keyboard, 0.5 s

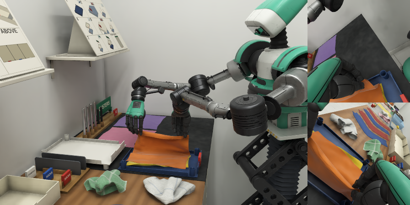R -64 459 1269, 0 100 1, -12 1 -99, 0, tips 17 36 124, 21 50 125, 4 45 125, -12 47 122, -27 49 109. L 127 449 1206, 1 100 0, -11 0 -99, 0, tips 17 -50 124, 21 -64 125, 4 -59 126, -13 -56 122, -27 -58 110. Base. Camera 556, 0 25 97, 100 0 0

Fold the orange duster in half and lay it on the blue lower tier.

R> a1 f1 s5 L> a1 f1 s8
